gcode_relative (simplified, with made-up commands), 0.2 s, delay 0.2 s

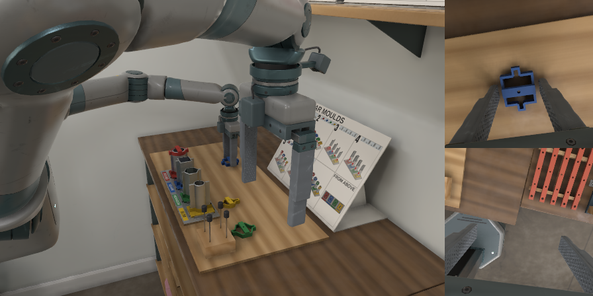R 454 -361 342, 0 0 -100, 0 -100 0, 128. L 735 369 25, 0 0 -100, -9 -100 0, 62. Base. Camera 187 -776 638, 38 83 -41, 91 -42 -2

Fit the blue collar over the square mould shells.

T2 G91 G1 X0.0 Y0.0 Z0.0 A0.0 B0.0 C0.0 S39.3
